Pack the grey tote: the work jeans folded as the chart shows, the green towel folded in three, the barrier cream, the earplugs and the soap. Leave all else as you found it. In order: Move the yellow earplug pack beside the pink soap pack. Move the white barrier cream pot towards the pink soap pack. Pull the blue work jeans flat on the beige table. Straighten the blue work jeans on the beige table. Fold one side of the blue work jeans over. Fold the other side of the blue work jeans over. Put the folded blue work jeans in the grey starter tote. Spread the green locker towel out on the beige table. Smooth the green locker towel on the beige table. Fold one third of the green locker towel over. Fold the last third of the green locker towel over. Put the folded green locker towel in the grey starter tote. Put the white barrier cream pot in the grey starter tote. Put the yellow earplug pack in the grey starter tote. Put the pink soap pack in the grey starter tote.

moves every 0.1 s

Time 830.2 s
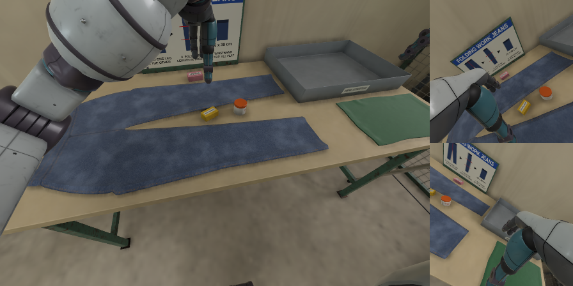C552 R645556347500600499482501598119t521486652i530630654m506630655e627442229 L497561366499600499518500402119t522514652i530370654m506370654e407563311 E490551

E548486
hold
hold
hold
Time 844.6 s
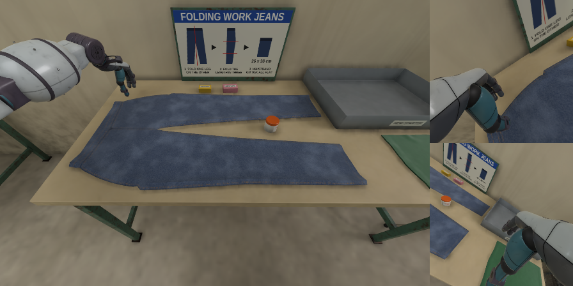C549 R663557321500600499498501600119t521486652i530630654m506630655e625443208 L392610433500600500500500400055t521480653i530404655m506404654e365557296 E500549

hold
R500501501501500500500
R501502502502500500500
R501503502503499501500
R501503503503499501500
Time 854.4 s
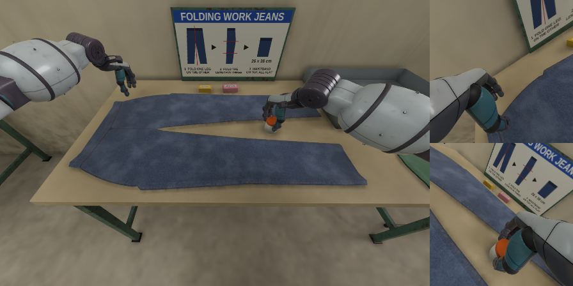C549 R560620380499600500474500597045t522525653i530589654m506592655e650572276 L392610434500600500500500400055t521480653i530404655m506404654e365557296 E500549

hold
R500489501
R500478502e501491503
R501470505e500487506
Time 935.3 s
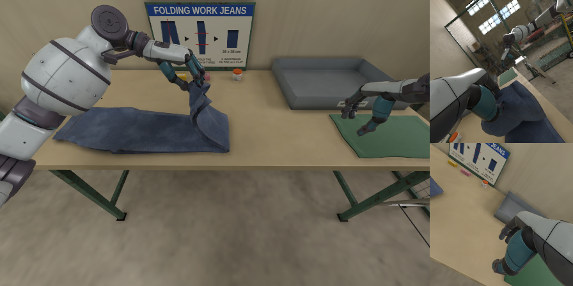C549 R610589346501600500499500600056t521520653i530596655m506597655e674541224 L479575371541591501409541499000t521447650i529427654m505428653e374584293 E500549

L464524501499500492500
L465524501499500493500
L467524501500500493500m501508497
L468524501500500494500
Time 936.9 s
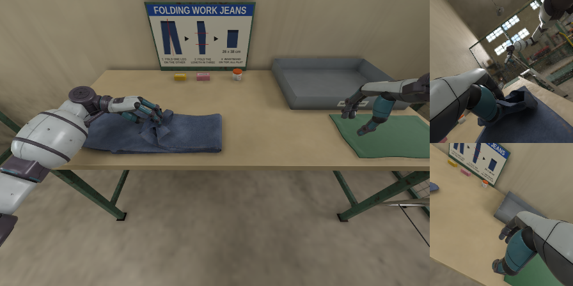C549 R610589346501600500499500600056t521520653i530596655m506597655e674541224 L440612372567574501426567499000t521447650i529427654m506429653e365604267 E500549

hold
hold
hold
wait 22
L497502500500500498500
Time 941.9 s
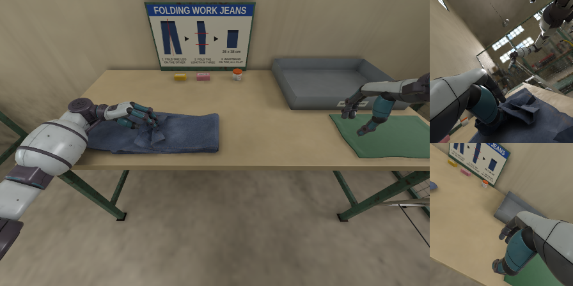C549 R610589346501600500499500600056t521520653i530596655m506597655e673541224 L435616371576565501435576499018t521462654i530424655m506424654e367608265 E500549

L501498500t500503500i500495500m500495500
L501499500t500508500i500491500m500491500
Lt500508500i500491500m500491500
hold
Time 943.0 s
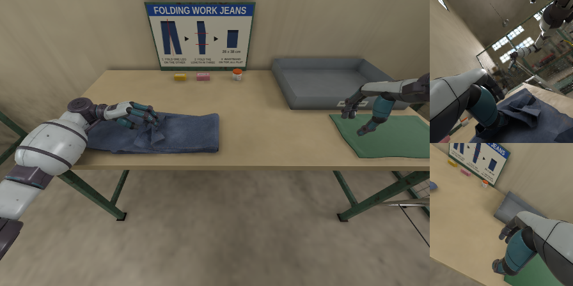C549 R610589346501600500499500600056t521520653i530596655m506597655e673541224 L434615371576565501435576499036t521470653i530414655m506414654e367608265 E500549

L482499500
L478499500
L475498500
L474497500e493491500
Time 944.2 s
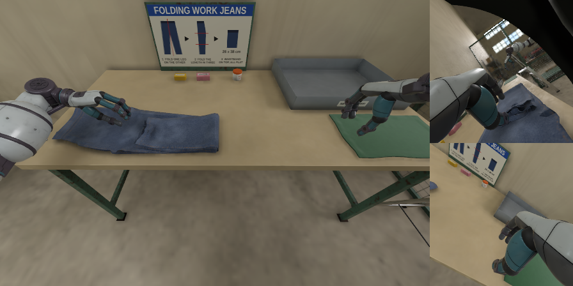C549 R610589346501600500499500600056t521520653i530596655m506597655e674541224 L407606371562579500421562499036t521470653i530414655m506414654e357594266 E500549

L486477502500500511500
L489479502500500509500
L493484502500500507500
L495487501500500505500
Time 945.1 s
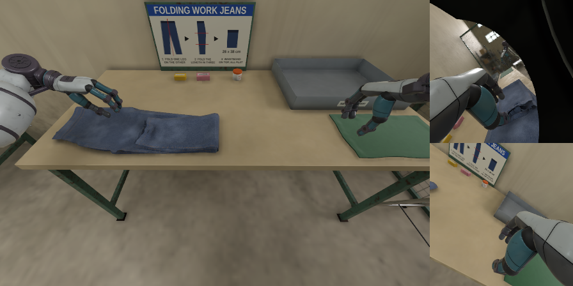C549 R610589346501600500499500600056t521520653i530596655m506597655e674541224 L402597372550587500414550499036t521470653i530414655m506414654e354585268 E500549

B501504500
B502507500
B503511500
B504515500
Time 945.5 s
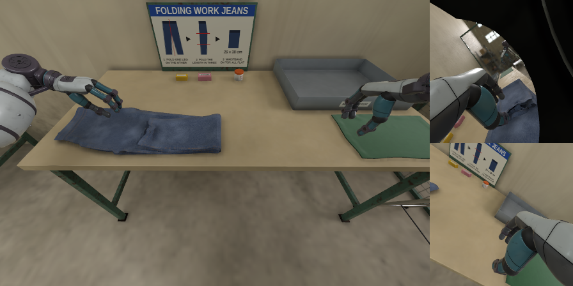C549 R610589346501600500499500600056t521520653i530596655m506597655e674541224 L402597372550587500413550499036t521470653i530414655m506414654e354585268 E500549

L499500501 B505519500
B506523500
B507526500
L499501500 B508529500
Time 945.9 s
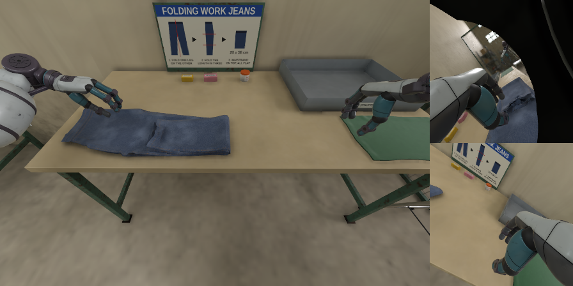C549 R610589346501600500499500600056t521520653i530596655m506597655e675541223 L402597372550587500413550499036t521470653i530414655m506414654e355585268 E500549

B508531501
B509533501
B509535500
B510537500
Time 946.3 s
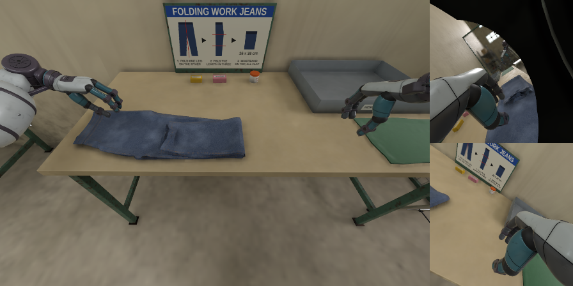C549 R610589346501600500499500600056t521520653i530596655m506597655e675541223 L402597372550586500414550499036t521470653i530414655m506414654e355585268 E500549

B510539500
B511540500
B511541500
B511541501
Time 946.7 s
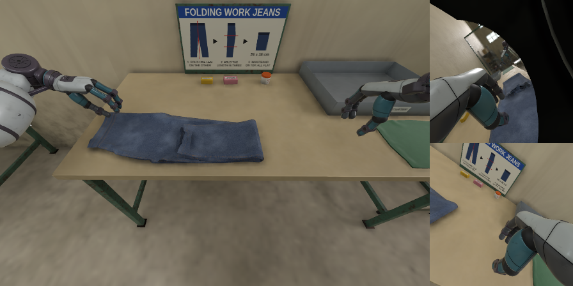C549 R610589346501600500499500600056t521520653i530596655m506597655e676541223 L402597372550586500414550499036t521470653i530414655m506414654e356585268 E500549

B511540501
B510539500
B510539500
B510538500
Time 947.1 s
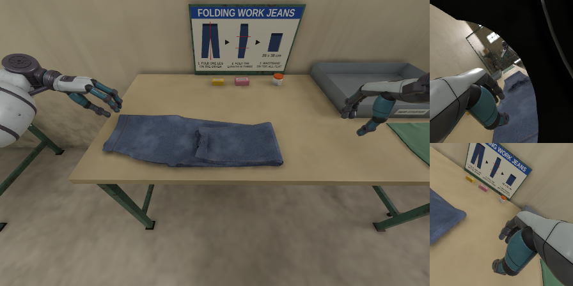C549 R610589346501600500499500600056t521520653i530596655m506597655e675541223 L402597372550586500414550499036t521470653i530414655m506414654e356585268 E500549

B510536500
B509534500
B508531500
B508528500
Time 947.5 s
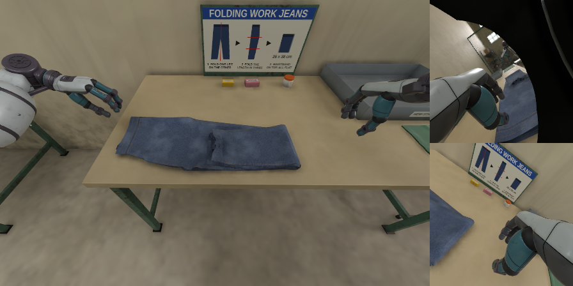C549 R610589346501600500499500600056t521520653i530596655m506597655e675541223 L402597372550586500414550499036t521470653i530414655m506414654e355585268 E500549

B507525500
B506523501
B505520501
B504516500
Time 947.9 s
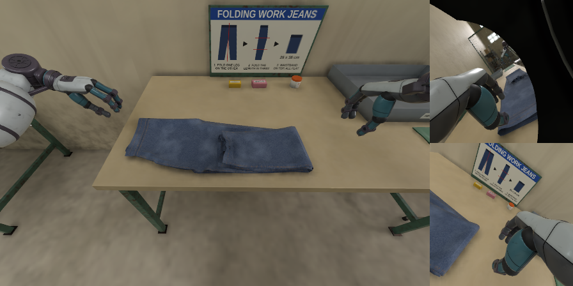C549 R610589346501600500499500600056t521520653i530596655m506597655e674541224 L402597372550586500414550499036t521470653i530414655m506414654e354585268 E500549

B503511500
B502507500
B501504500
hold
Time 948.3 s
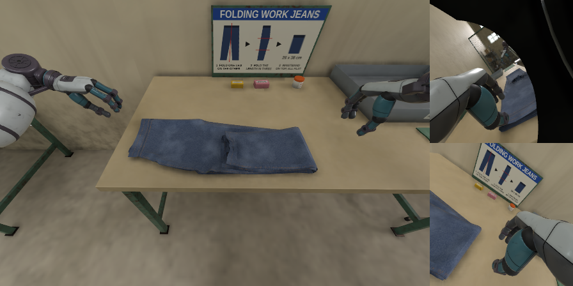C549 R610589346501600500499500600056t521520653i530596655m506597655e674541224 L402597372550586500414550499036t521470653i530414655m506414654e354585268 E500549

hold
R490500501500498500500 L499499500500498501500
R479500503500495500500 L498499499499496502500
R466501505500492500500 L496499499499493502500
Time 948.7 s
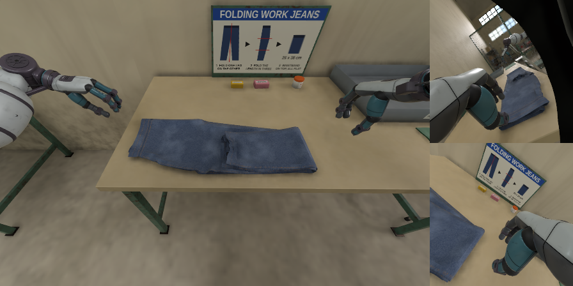C549 R606589347501600500496500600056t521520653i530596655m506597655e673545227 L401597372549587501413549496036t521470653i530414655m506414654e353585267 E500549

R458501506500490500500t501499500m500501500 L495499499499492503500
R450501506500489500500 L494498498498490504500
R447501507500488500500i500501500 L494497497498489504500
R446502507499488500500t500499500 L494497496498489503500
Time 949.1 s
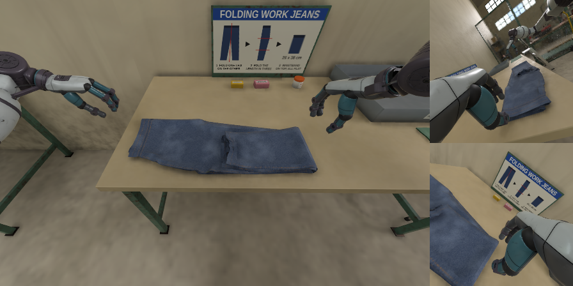C549 R584589349500600500479500598057t522519653i530597655m505597655e668562241 L399596371543590506412543481036t521470653i530414655m506414654e348583261 E500549

R446502507499488500500t500499500m500501500e478533546 L494497496498489503500
R446502507500488500500 L494498496498489504500
R447502507500487500500t500499500i500501500 L494497495499489504500
R447503507500487500500t500499500 L494498495499489504500
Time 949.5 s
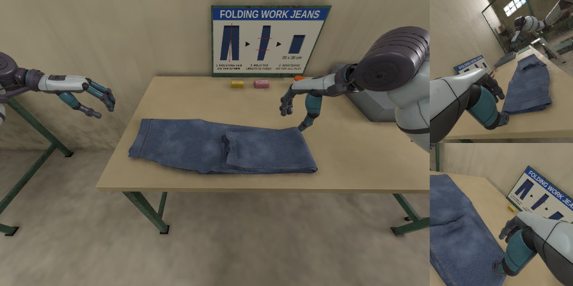C549 R562590352501600500461500592059t521518653i530598655m505598655e658575260 L396595370537593509414537466036t521470653i530414655m506414654e343579253 E500549

R447503507500488500500t500498500i500501500m500501500 L494497495499489504500
R447503507500488500500t500499500 L495498494498490504500e487483479
R448504507500488500500t500499500i500501500 L495497494498490503500
R448504507500487500500 L494497494498489503500
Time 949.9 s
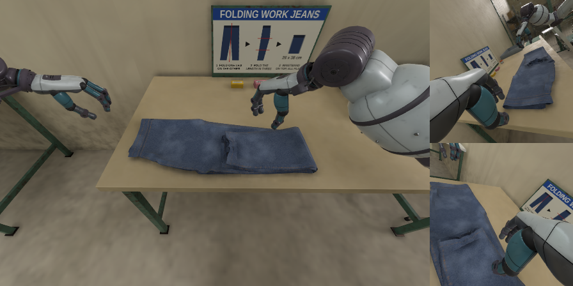C549 R540592355501600500446501584061t521517653i530598655m505599655e644583277 L394594367530595511418531452036t521470653i530414655m506414654e338573245 E500549

R448504507500487500500t500499500i500501500m500501500 L494498494499489504500
R448504506501488501500e467508532 L495497493499489504500
R448504506501488501500t500499500i500501500 L495497493499489504500
R449504506500488500500t500499500 L495497493498489504500
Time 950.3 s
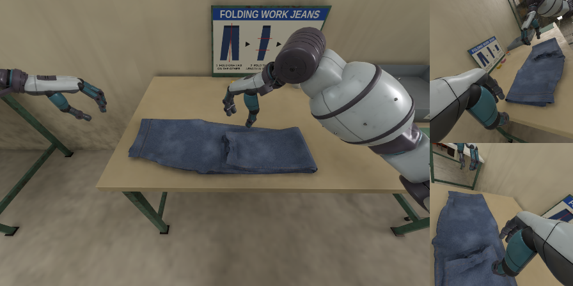C549 R521593357500600500433500574062t521517653i530599655m505600655e630587291 L391594365523597513424526441036t521470653i530414655m506414654e334565237 E500549

R449505507500488500500t500499500i499501500m500501500 L495497493498489504500
R449506507500488501500t500499500 L495498494498490503500
R449506507500487501500t500499500i500501500 L495498493499490503500
R450505507501487501500 L495497493499489504500
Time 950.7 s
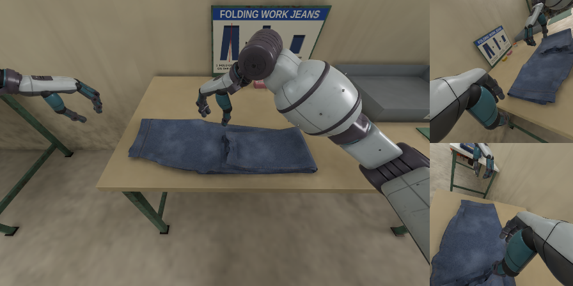C549 R497596360500600499419501559064t521516653i530600655m505601655e613590303 L389593362515598512434519427036t521470653i530414655m506414654e332558231 E500549

R450505507501488500500t500499500i500501500m500501500 L495497493498489504500
R450506506501488500500 L495497493498489504500
R449507507500488500500 L495498493498488503500
R450507507500488500500 L495498492498487502500
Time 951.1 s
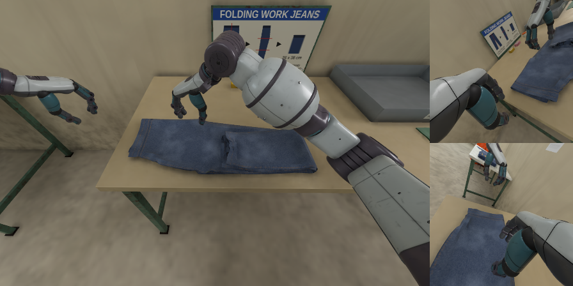C549 R476598363501600499410501544065t521515653i530601655m505601655e596591312 L386592359508599511447513416036t521470653i530414655m506414654e330551227 E500549

R450509507500488500500e459497517 L495497491497486502500
R451511507501488500500e459496515 L495497491497485501500
R451512507501487500500 L496497491497484501500
R451514507500487500500 L495497490497484501500
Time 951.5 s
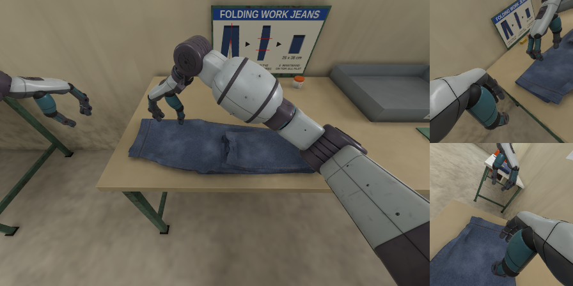C549 R458602365502600499404502529065t521515653i530601655m505601655e578589318 L384591356504600508464509407036t521470653i530414655m506414654e329544222 E500549

R451514507500488500500 L495497489497484501500
R451515507501488499500 L494498488497485501500
R452516507501488499500 L495498488497485501500
R457516506501489500500 L495498489497486501500
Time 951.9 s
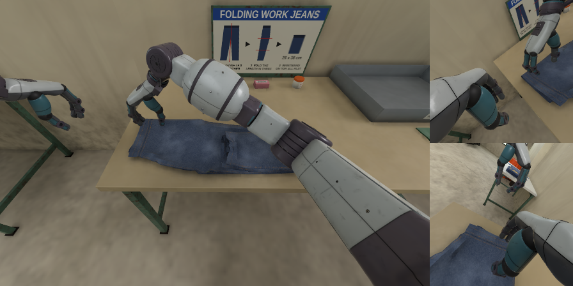C549 R438609368503600499401503511065t521515653i530601655m505601655e557587322 L382590351502600504485504401036t521470653i530414655m506414654e329538219 E500549

R463514505500491500500 L496498491497488501500
R472510505500493500500 L497499493497491501500
R480506503501495500500 L498499495498494501500
R491504502 L499499497499497501500
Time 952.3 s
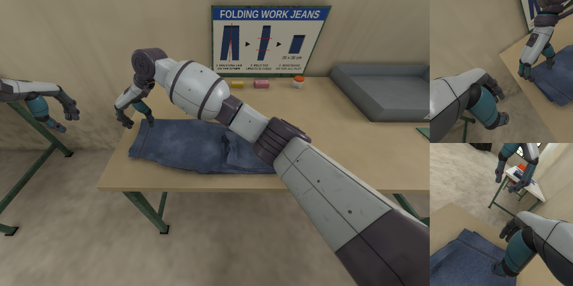C549 R425613369504600499400504500065t521515653i530601655m505601655e544586322 L380590347500600500499500400036t521470653i530414655m506414654e329537218 E500549

hold
R501500500
L501500500500500500500
hold
R500501500
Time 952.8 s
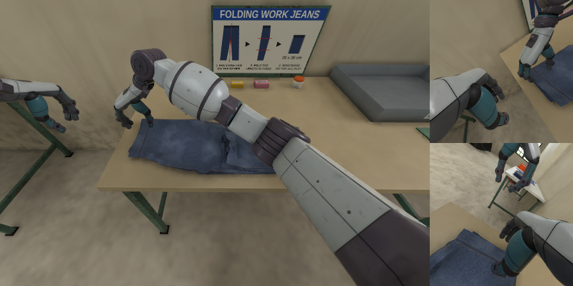C549 R424614370504600500400504500065t521515653i530601655m505601655e543586322 L380589347500600500500500400036t521470653i530414655m506414654e329537218 E500549

R500504499500499500500
R499508498
R498513497e501504499
R497516497
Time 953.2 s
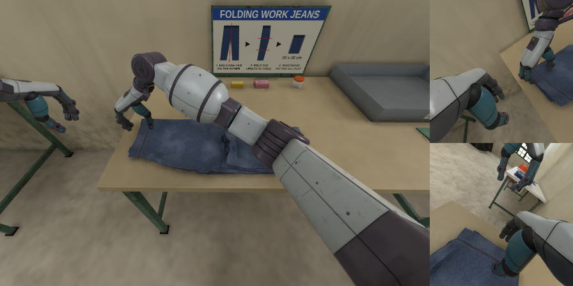C549 R424617369504600500400504499065t521515653i530601655m505601655e543587321 L380589347500600500500500400036t521470653i530414655m506414654e329537218 E500549

R498516497
R498515497
R498512497
R499509497
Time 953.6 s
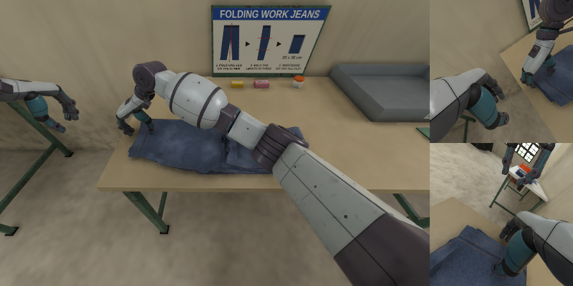C549 R423623367504600500400504499065t521515653i530601655m505601655e543590320 L380589347500600500500500400036t521470653i530414655m506414654e329537218 E500549

R500505499
R500502500
hold
hold
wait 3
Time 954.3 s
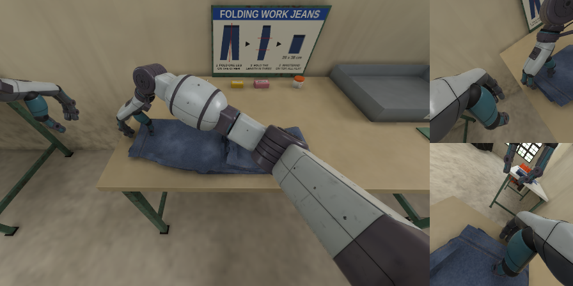C549 R423624367504600500400504499065t521515653i530601655m505601655e543590320 L380589347500600500500500400036t521470653i530414655m506414654e329537218 E500549

R501500499
hold
hold
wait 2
R500502500
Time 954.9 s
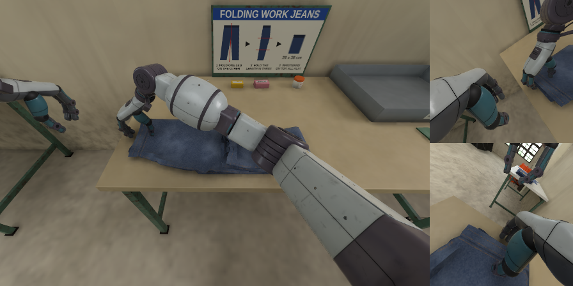C549 R423624367504600500400504499065t521515653i530601655m505601655e544591320 L380589347500600500500500400036t521470653i530414655m506414654e329537218 E500549

R500504500
R500505500
R500504500
R500504500
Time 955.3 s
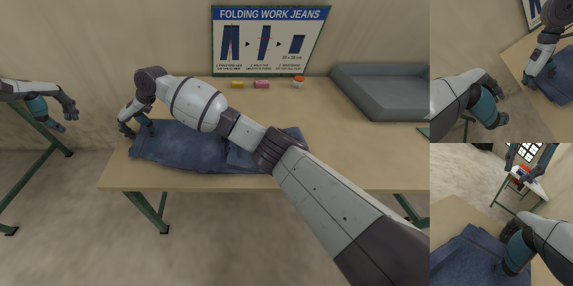C549 R423626367504600500400504499065t521515653i530601655m505601655e544591319 L380589347500600500500500400036t521470653i530414655m506414654e329537218 E500549

R500505500
R500505500
R500506500
hold
R501505501
Rt501500500i501501500
hold
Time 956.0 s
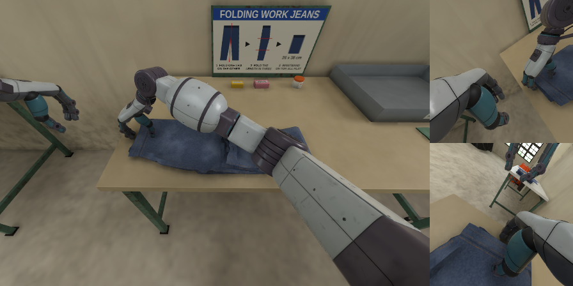C549 R423626367503600500400503499066t521515653i530600655m505601655e544592319 L380589347500600500500500400036t521470653i530414655m506414654e328537218 E500549

Ri500501500
Ri500501500
R500505500
Ri500501500
Rm501500500
Ri500502500
Rt500502500i500499500m500498500
R502505500t500503500i500498500m500499500
R503505500t500509500i500494500m500497500
R503505500t501519498i500488499m500494499
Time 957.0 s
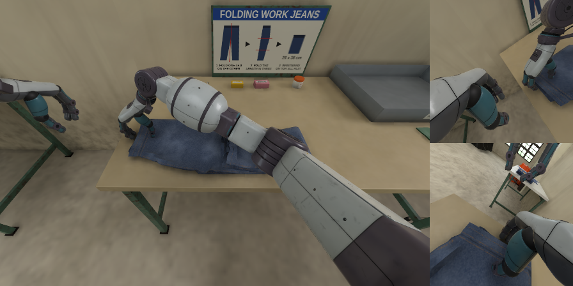C549 R423626367503600500400503499064t521516653i530601654m506600655e544592319 L380589347500600500500500400036t521470653i530414655m506414654e329537218 E500549

R503505500t501522497i500486498m500493498
R502505500t502529494i500482497m500490498
R501504500t502520496i500489498m500492499 L499501501
R501504500t501513498i500493500m500494500
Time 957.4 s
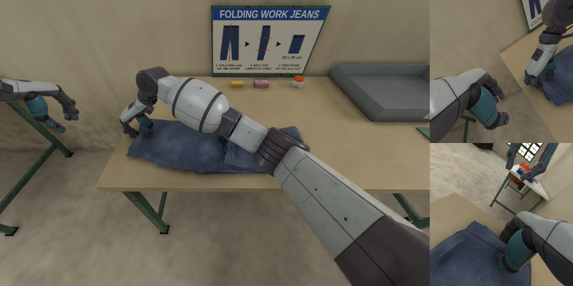C549 R425626367504600500400504499029t522536650i530583652m506590653e545592319 L380589347500600500500500400036t521470653i530414655m506414654e328537218 E500549

R502504500t501505500m500496500
R502504500t500501501i500499501m500497501
R502505500t500499501
R503505500t500497501m500497500
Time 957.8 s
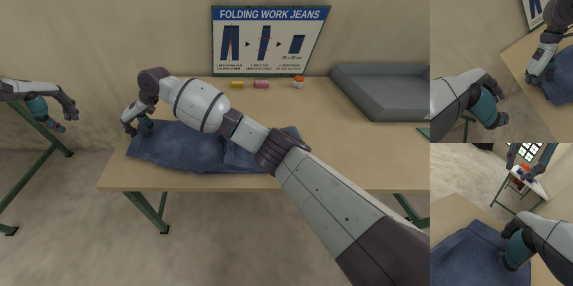C549 R426626367504600501400504499025t522539651i530582654m506587654e546592319 L380589347500600500500500400036t521470653i530414655m506414654e328537218 E500549

R503505500i500500501m500497500
R504505500t500496502
R504506500t500498501i500499500
R504506500t500504500i500495499m500496499
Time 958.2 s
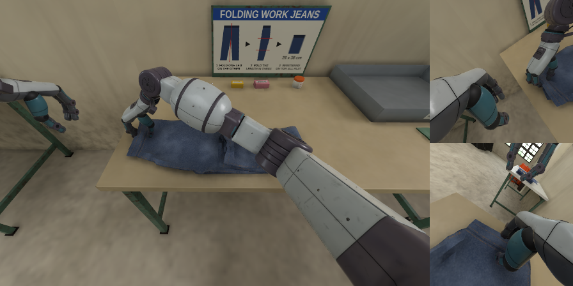C549 R426626367503600500400503499026t522538651i530583655m506586654e547593319 L380589347500600500500500400036t521470653i530414655m506414654e329537218 E500549

R504506501t501509498i500491497m500494498
R505505501t502516495i500486496m500491497
R504505501t502519494i500486496m500491498
R503505500t502520493i500485496m500491498
